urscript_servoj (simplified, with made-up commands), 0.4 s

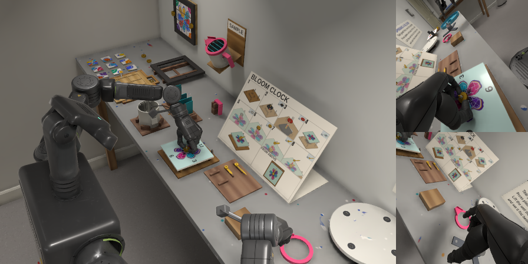R joints 113 76 -90 124 86 -67 26, 436 -266 133, 0 0 -100, 91 42 0, 61, tips 15 -5 125, 15 99 125, 6 43 74, -10 41 65, -21 39 59. L joints 104 60 -104 89 126 -62 -62, 502 263 34, 0 0 -100, -17 99 0, 7, tips 24 -31 107, 18 -63 109, 6 -44 65, -10 -41 58, -22 -41 53. Torso joints 218. Base. Camera -8 -670 979, 40 67 -63, 86 -51 0
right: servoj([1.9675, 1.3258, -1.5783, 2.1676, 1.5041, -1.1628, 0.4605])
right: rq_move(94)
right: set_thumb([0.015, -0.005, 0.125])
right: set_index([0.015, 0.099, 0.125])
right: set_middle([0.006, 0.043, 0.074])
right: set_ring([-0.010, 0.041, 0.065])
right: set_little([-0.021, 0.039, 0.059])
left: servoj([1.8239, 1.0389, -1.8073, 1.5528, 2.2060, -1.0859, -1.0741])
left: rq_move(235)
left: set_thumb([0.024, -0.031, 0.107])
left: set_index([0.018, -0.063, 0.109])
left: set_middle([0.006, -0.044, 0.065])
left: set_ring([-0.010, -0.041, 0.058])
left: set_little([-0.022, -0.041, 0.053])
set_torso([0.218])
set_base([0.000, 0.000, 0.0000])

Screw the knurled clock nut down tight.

right: servoj([1.9629, 1.3279, -1.5821, 2.1707, 1.4996, -1.1579, 0.4617])
right: rq_move(93)
right: set_thumb([0.015, -0.006, 0.124])
right: set_index([0.015, 0.098, 0.125])
left: servoj([1.7586, 0.8534, -1.7488, 1.2910, 2.3030, -1.4806, -1.6259])
left: rq_move(255)
left: set_thumb([0.019, -0.052, 0.094])
left: set_index([0.023, -0.041, 0.094])
left: set_middle([0.006, -0.045, 0.063])
left: set_ring([-0.010, -0.042, 0.056])
left: set_little([-0.022, -0.042, 0.051])
set_torso([0.220])
